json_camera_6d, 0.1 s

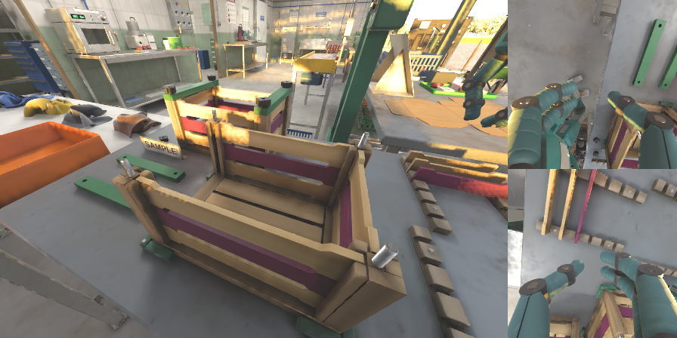R 403 -94 293, -3 85 53, -4 53 -85, 20, tips 0 -19 145, 12 18 146, -12 18 147. L -344 -14 84, 0 78 62, 28 -59 75, 39, tips 0 29 145, 12 -27 146, -12 -28 147. Base. Head -5 38. Camera 293, 0 -79 -62
{"right": {"position": [0.403, -0.094, 0.293], "rotation": [0.999, 0.042, -0.020, -0.039, 0.526, -0.850], "gripper": 0.020, "thumb": [0.000, -0.019, 0.145], "index": [0.012, 0.018, 0.146], "middle": [-0.012, 0.018, 0.147]}, "left": {"position": [-0.344, -0.014, 0.084], "rotation": [-0.960, -0.175, 0.219, 0.280, -0.595, 0.753], "gripper": 0.039, "thumb": [0.000, 0.029, 0.145], "index": [0.012, -0.027, 0.146], "middle": [-0.012, -0.028, 0.147]}, "base": [0.000, 0.000, 0.000], "head": [-0.088, 0.664]}

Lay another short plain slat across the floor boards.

{"right": {"position": [0.446, -0.096, 0.321], "rotation": [0.973, 0.152, -0.175, -0.229, 0.511, -0.829], "gripper": 0.020, "thumb": [0.000, -0.019, 0.145], "index": [0.012, 0.018, 0.146], "middle": [-0.012, 0.018, 0.147]}, "left": {"position": [-0.345, -0.014, 0.085], "rotation": [-0.960, -0.175, 0.219, 0.280, -0.594, 0.754], "gripper": 0.040, "thumb": [0.000, 0.029, 0.145], "index": [0.012, -0.028, 0.146], "middle": [-0.012, -0.028, 0.147]}, "base": [0.000, 0.000, 0.000], "head": [-0.087, 0.664]}
